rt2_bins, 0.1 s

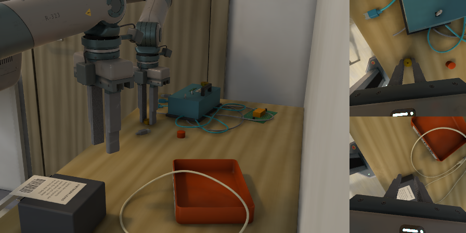R 561 -187 143, -1 0 -100, 89 -46 -1, 42. L 445 275 17, 0 0 -100, 98 -20 0, 25. Base. Camera 944 -843 466, -32 88 -34, 94 35 2

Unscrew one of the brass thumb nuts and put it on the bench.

0 128 128 128 128 128 128 172 128 128 128 128 128 128 172 128 128 128
